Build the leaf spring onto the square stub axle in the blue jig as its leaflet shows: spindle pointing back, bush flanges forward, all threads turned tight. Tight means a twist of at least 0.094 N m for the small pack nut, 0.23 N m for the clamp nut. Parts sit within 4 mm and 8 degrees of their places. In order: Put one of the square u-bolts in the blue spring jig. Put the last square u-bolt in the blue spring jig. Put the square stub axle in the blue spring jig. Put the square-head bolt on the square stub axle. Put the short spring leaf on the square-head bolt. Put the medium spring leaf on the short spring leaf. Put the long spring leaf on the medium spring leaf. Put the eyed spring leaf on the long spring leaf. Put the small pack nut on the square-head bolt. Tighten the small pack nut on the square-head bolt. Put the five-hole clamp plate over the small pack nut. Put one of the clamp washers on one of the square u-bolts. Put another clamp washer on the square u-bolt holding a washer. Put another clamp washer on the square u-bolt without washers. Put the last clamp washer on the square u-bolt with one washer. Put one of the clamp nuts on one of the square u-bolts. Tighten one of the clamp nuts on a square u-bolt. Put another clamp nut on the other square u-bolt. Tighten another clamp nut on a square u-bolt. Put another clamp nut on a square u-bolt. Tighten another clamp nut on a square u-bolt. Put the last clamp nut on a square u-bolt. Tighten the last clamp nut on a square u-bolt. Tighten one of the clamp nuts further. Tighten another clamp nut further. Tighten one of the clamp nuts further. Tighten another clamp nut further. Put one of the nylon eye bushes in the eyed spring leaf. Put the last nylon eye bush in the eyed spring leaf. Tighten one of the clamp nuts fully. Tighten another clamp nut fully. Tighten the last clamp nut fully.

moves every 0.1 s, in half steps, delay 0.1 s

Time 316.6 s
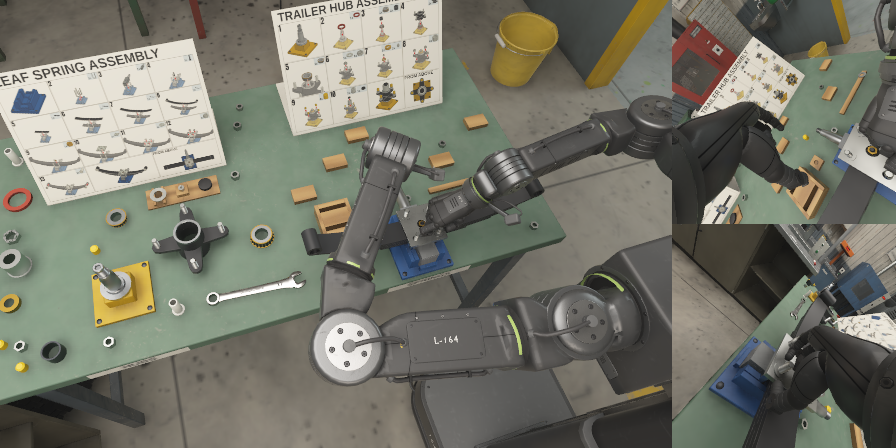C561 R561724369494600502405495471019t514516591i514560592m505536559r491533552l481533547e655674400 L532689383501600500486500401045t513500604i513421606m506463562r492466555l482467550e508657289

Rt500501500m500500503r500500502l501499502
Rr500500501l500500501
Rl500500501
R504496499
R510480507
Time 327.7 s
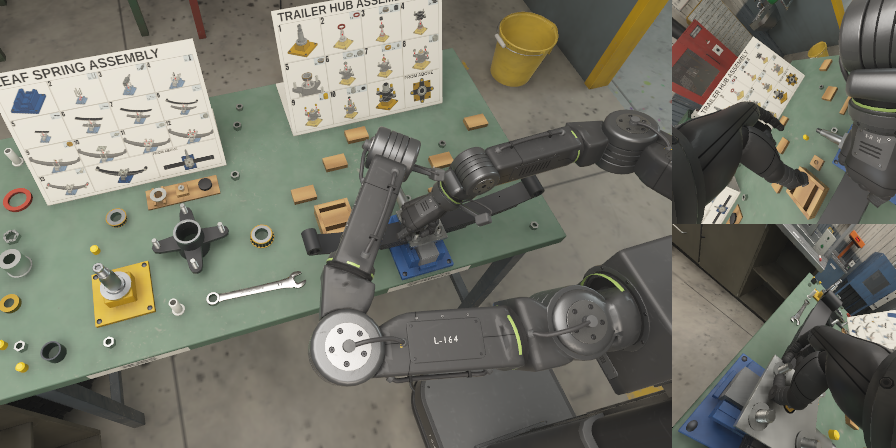C561 R548724365502600497405501470009t514523590i515553592m505537553r492535547l482535543e641676392 L532689383501600500486500401045t513500604i513421606m506463562r492466555l482467550e508657289

Rt499494501i499507500m500499503r500500502l500500501
Rt499496500m500499506r500499505l500498504
Rm500499506r500499504l500499503
Rm500500505l501498504
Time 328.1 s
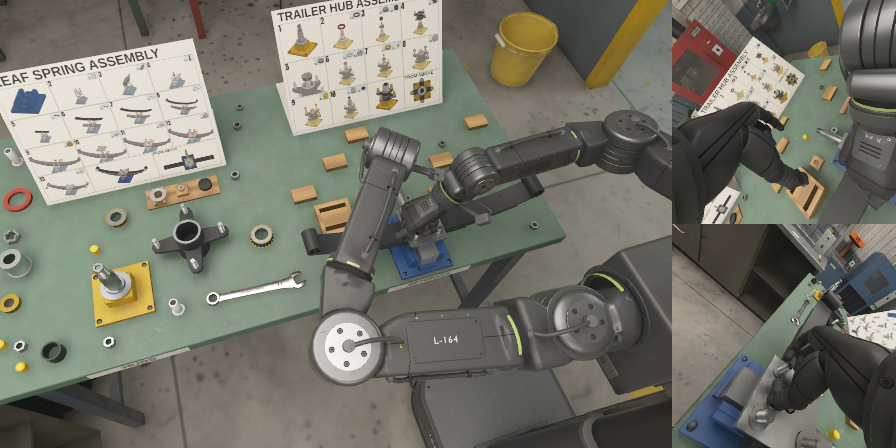C561 R548724365502600497405501470017t514518591i514560592m505536557r492534550l481534545e641676392 L532689383501600500486500401045t513500604i513421606m506463562r492466555l482467550e508657289

Rm500500504r500500502l501499503
Rl501499503
Rr500500502
Rr500500502
Rl500500501
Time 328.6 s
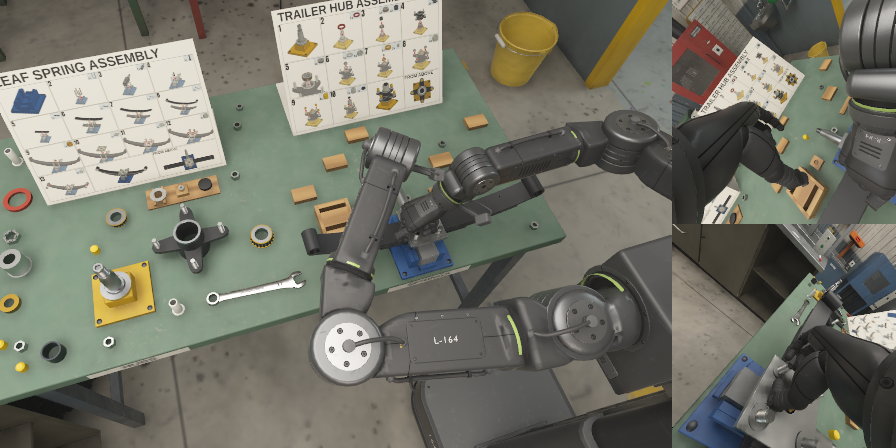C561 R548724365502600497405501470018t513518591i514560592m505536562r492534554l482533549e641676392 L532689383501600500486500401045t513500604i513421606m506463562r492466555l482467550e508657289

Rr500500502
hold
R503494499
R503476499
R503454499
R503436499
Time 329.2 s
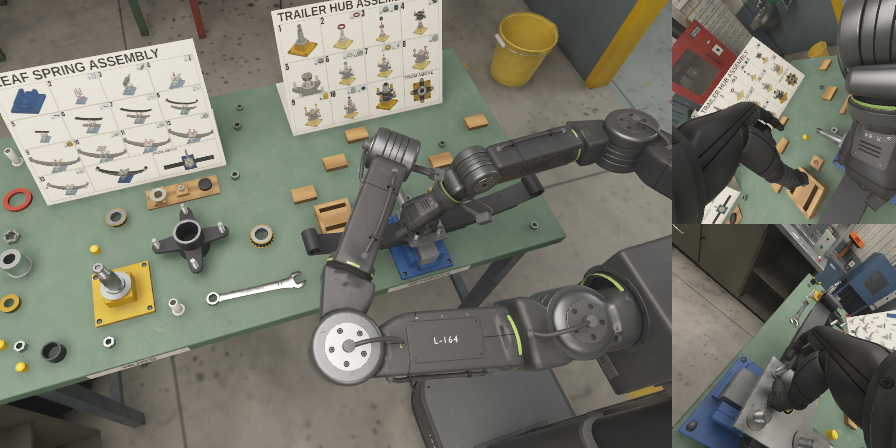C561 R548722365502600497405501470018t513518591i514560592m505536562r492534556l482533550e641675392 L532689383501600500486500401045t513500604i513421606m506463562r492466555l482467550e508657289

R503430499
R504450499
R503474499
hold
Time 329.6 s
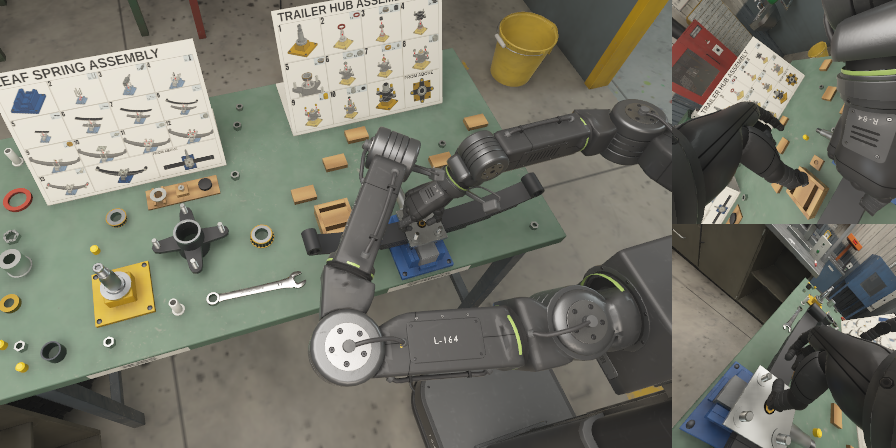C561 R548712365502600497405501470018t513518591i514560592m505536562r492534556l482533550e641670393 L532689383501600500486500401045t513500604i513421606m506463562r492466555l482467550e508657289

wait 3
Rt501498503i500503504
Rt501491510i499512511
Rt502480513i499522512
Rt501476510i500522508
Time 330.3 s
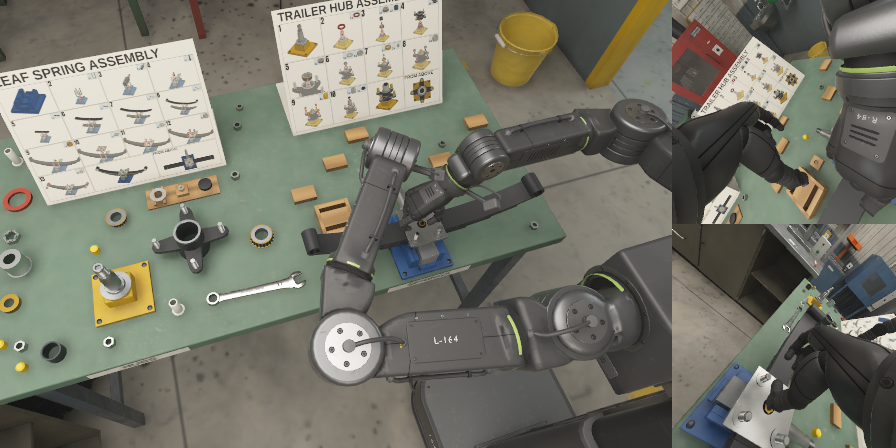C561 R548712365502600497405501470022t514515594i513565597m505536562r492534556l482533550e641670393 L532689383501600500486500401045t513500604i513421606m506463562r492466555l482467550e508657289

Rt499481504i500516502
Rt498490500
Rt498496499
hold
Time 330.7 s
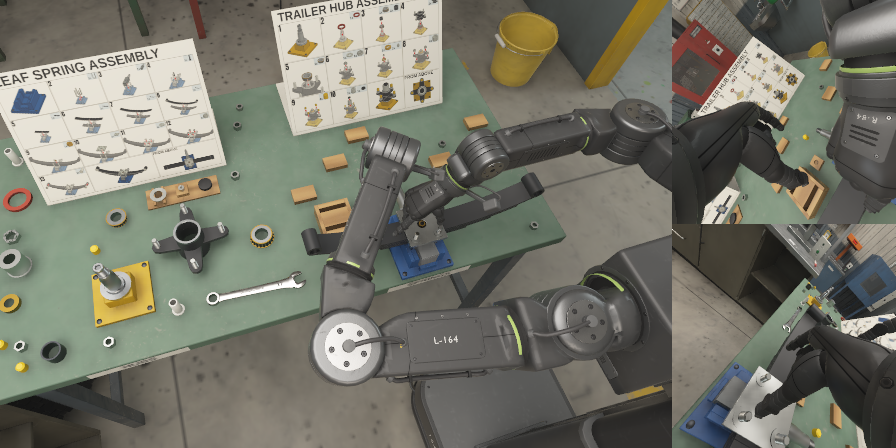C561 R548712365502600497405501470058t514491604i513588604m505536562r492534556l482533550e641670393 L532689383501600500486500401045t513500604i513421606m506463562r492466555l482467550e508657289

R506498502500502500500t499503501i500497501
R510498520500508500500t500509501i500492501
R519500546500516500500t500512501i500488501
R530500577502524501500t500512500i500489500e538490527
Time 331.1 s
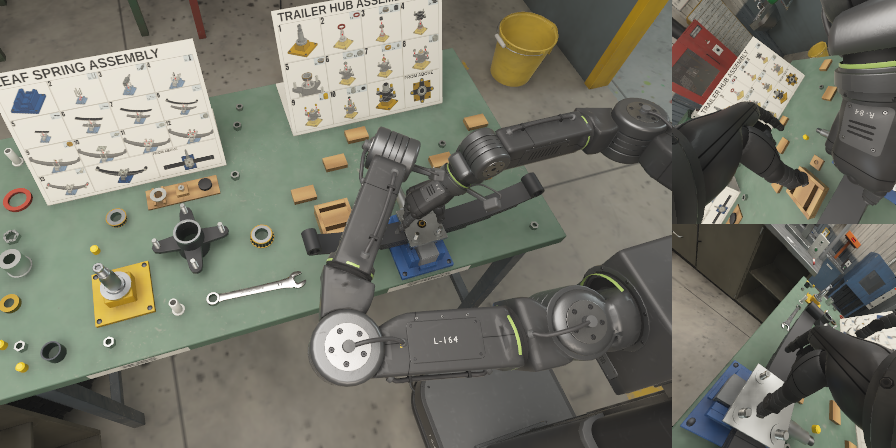C561 R548712366502600496404501471054t513493604i513584605m505536562r492534556l482533550e642670393 L532689383501600500486500401045t513500604i513421606m506463562r492466555l482467550e508657289

R538500600502532501500t500510499i500491499
R544500614502536501500t500511500i500490500
R546502621501538498500t500513500i500489500
R547502624503538499500t500503500i500498500
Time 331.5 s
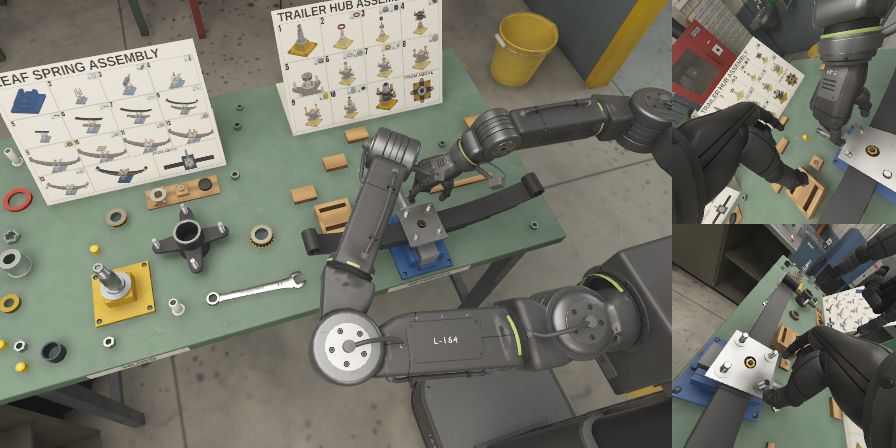C561 R555712385501600497400501491030t513509604i513568605m505536562r492534556l482533550e651668399 L532689383501600500486500401045t513500604i513421606m506463562r492466555l482467550e508657289

R547502624503540499500t500507499i500494499m500500499r500500498l500500499
R545502623502540501500t499500500i500496500m500500501r499500500l501500500
R545500623502540501500t500503500l500500501e536494513
R547502624502540501500t500503500i500497500m500500501r500500501l500500501e530490512
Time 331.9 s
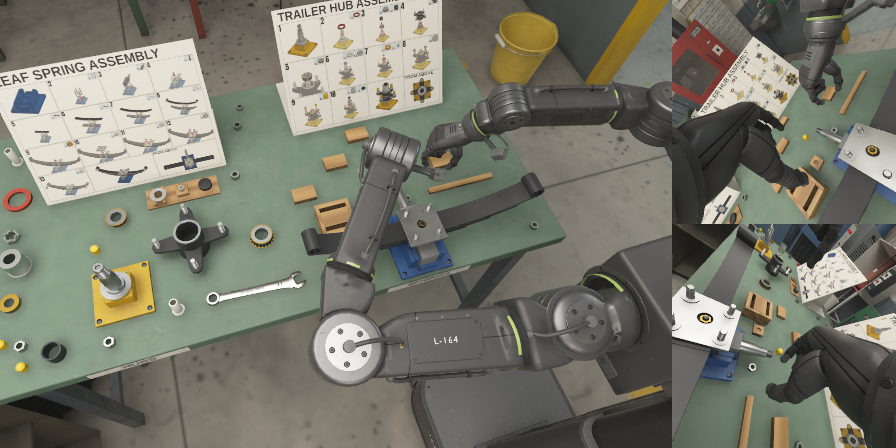C561 R563713407501600497401501516021t513515604i513562605m505536562r492534555l482533550e660668403 L532689383501600500486500401045t513500604i513421606m506463562r492466555l482467550e508657289

R547502624504540499500t500501500
R547506624504540499500t500506499i500493499m500500498r500500499l500500499
R544516619503540499500t500499500i499500500m500501500r500500499
R540542607502540501500t500504500i500496500m500500499
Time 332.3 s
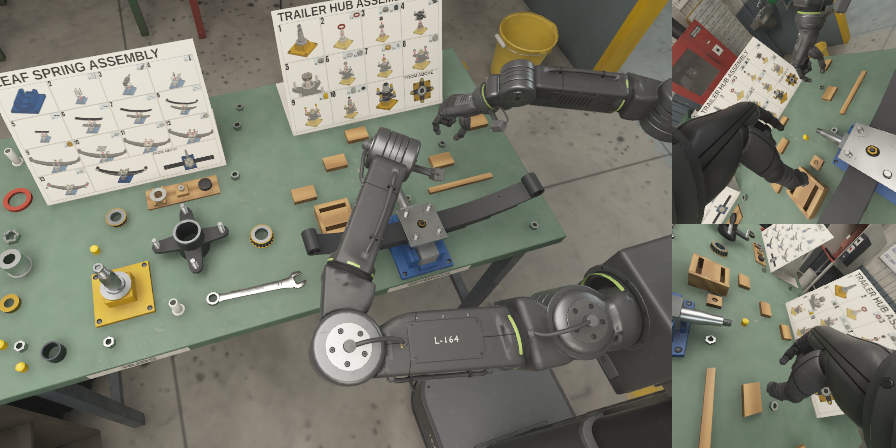C561 R571714430500600498408501539015t513518604i513557605m505536562r492534555l482533550e665667404 L532689383501600500486500401045t513500604i513421606m506463562r492466555l482467550e508657289

R535570589502538501500t500500501i500503501m500500501r500500501
R526592558504536499500i500502500r500500501
R515598532504532499500e481540488
R505582510504524501500
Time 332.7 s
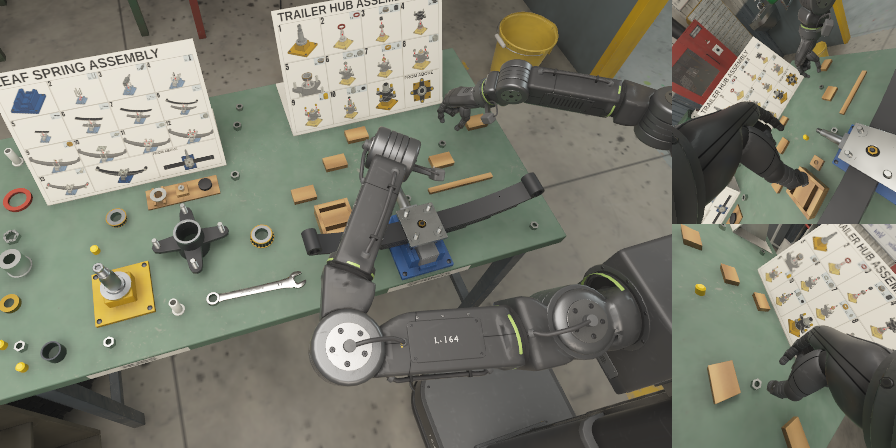C561 R576726445500600499419501559016t513519605i513559605m506536562r492534556l482533550e665672404 L532689383500600500486500401045t513500604i513421606m506463562r492466555l482467550e508657289

R502560501502516501500
R501536496
R503520497
hold
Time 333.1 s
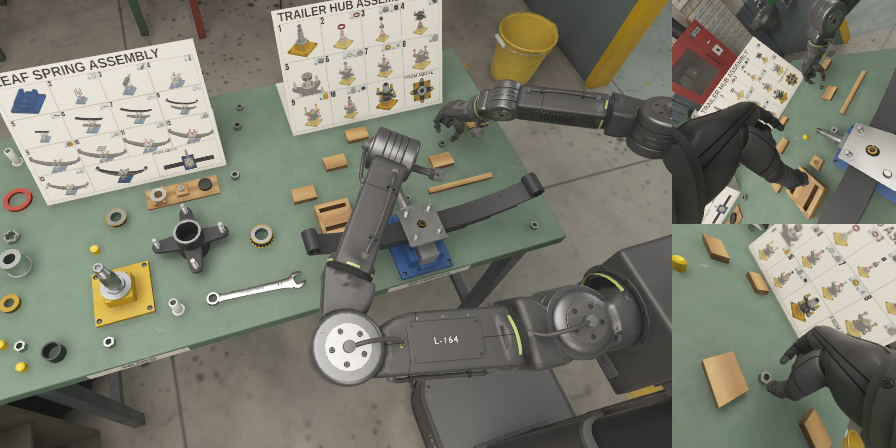C561 R576736445500600499425501567016t513519605i513560605m506536562r492534556l482533550e663677402 L532689383501600500486500401045t513500604i513421606m506463562r492466555l482467550e508657289

hold
R501500498
hold
hold
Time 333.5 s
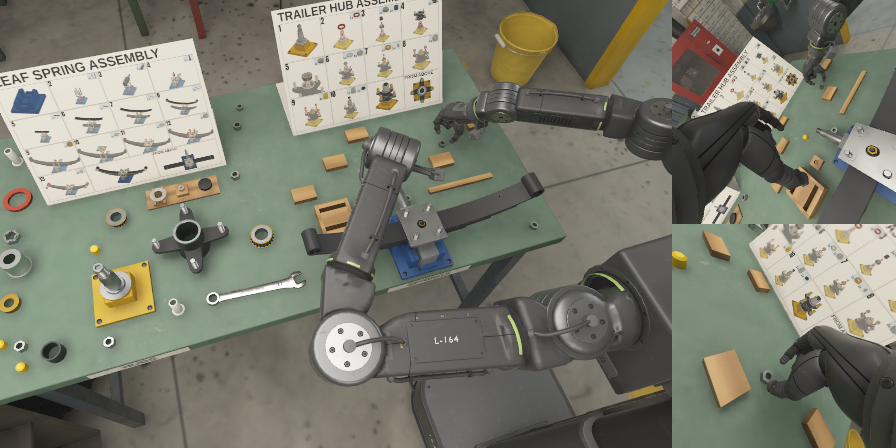C561 R576737445500600499425500567016t513519605i513560605m506536562r492534556l482533550e662678402 L532689383501600500486500401045t513500604i513421606m506463562r492466555l482467550e508657289

hold
hold
R503512497
R503526497
R503532497502500501500
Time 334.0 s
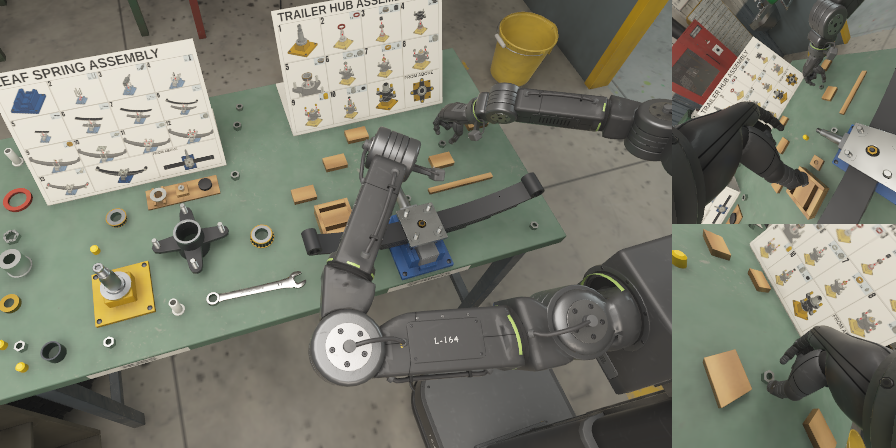C561 R576739445500600499425501566016t513519605i513560605m506536562r492534556l482533550e662678401 L532689383501600500486500401045t513500604i513421606m506463562r492466555l482467550e508657289

R503530497
R503518497
hold
hold
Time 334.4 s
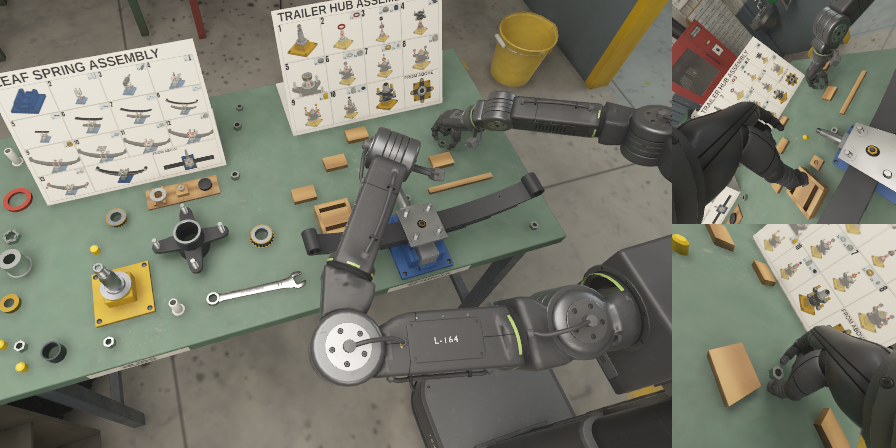C561 R576743445500600500425500567016t513519605i513560605m506536562r492534556l482533550e661681400 L532689383501600500486500401045t513500604i513421606m506463562r492466555l482467550e508657289

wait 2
R503500499
hold
R503502497
Rt500504499i500498500
Rt500506499i500496500
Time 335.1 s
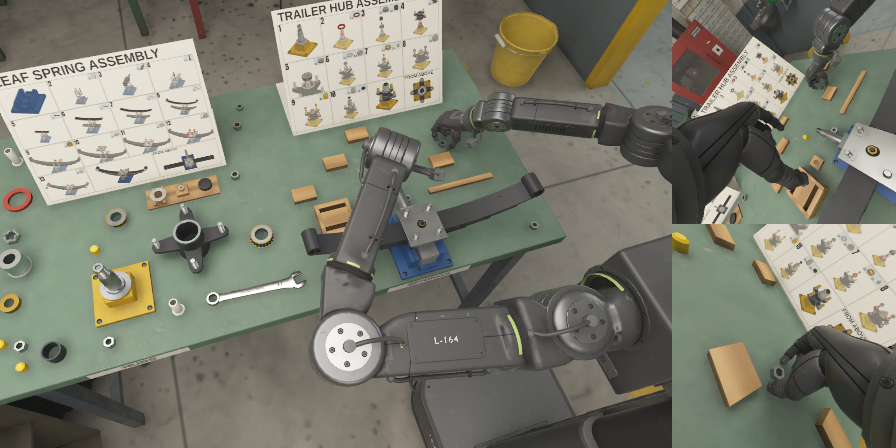C561 R576744445500600500425500567016t513519605i513560605m506536562r492534556l482533550e661681400 L532689383501600500486500401045t513500604i513421606m506463562r492466555l482467550e508657289

Rt500506500i500496500
Ri500496500
Rt500503500i500496500
Rt499504500i500496500
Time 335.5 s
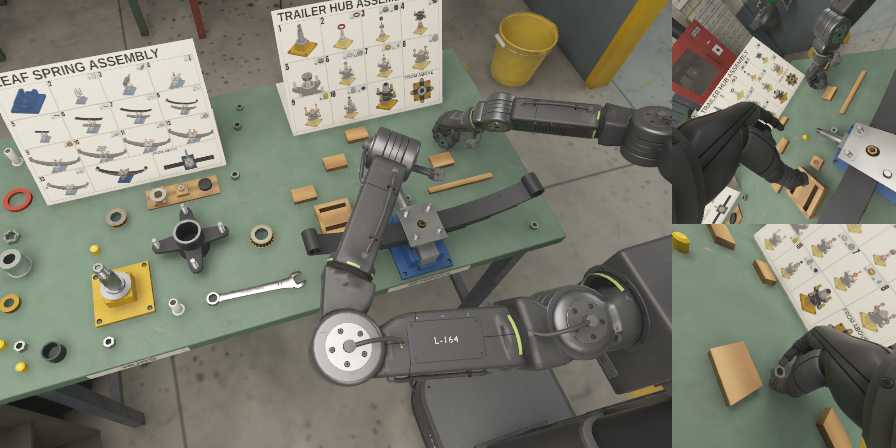C561 R576744445500600500425500567008t513525605i513556605m506536562r492534556l482533550e661681400 L532689383501600500486500401045t513500604i513421606m506463562r492466555l482467550e508657289

R503498499t499505500i500495500
Rt500501500i500498500
R503500499t501504499i501495499m500500499r500500499
R503502499t501505498i501494498m500500497r500500497l500500498
Rt501508498i501492498l501500498
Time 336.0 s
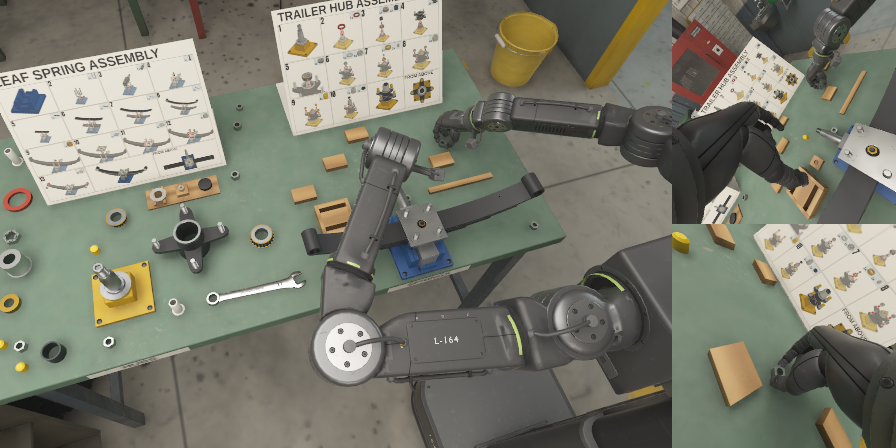C561 R576744445500600500425500567006t512526605i513553606m506536562r492534555l482533550e661681400 L532689383501600500486500401045t513500604i513421606m506463562r492466555l482467550e508657289

R503502499m500500497
Rm500500497r500500498l501501498
Rr500500498
Rm500500498
hold
Rm500501498r500501499l500501499
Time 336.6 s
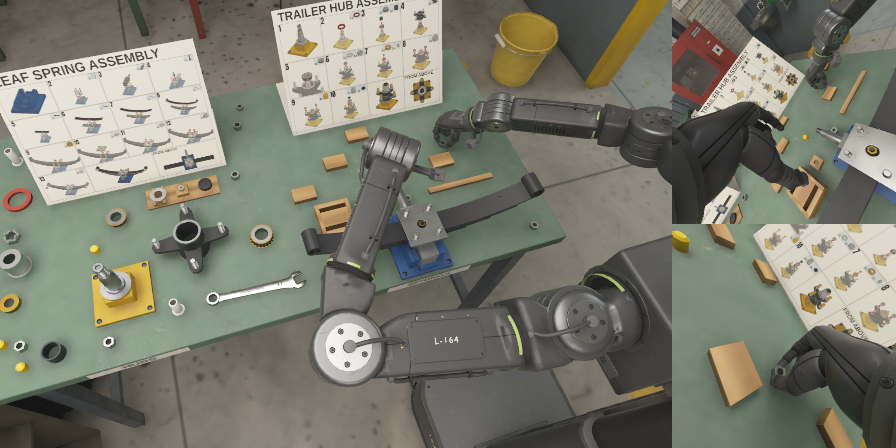C561 R576744445500600500425500566005t513527605i513552605m506537557r492534551l482534546e661682400 L532689383501600500486500401045t513500604i513421606m506463562r492466555l482467550e508657289

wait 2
R503496497
R503490497
R503484499
R503478499
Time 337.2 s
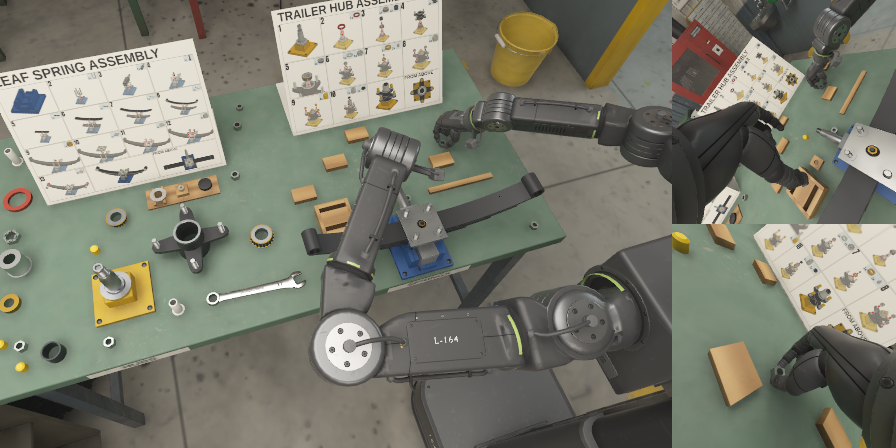C561 R576744445500600500425500567005t513527605i513552606m506538555r492535550l482535545e661681400 L532689383501600500486500401045t513500604i513421606m506463562r492466555l482467550e508657289

R503478499
R503482497
R503488499
R503492499
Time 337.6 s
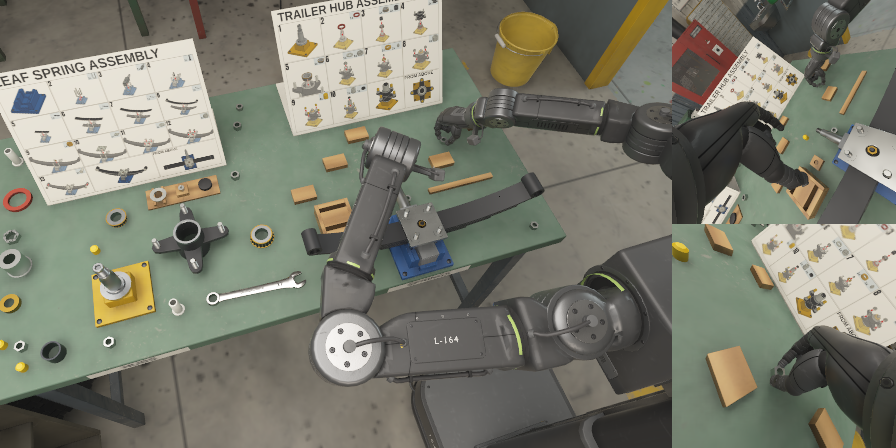C561 R576740445500600500425500567005t513527605i513552606m506538555r492535550l482535545e662680401 L532689383501600500486500401045t513500604i513421606m506463562r492466555l482467550e508657289

hold
hold
hold
R503486499
R503476499
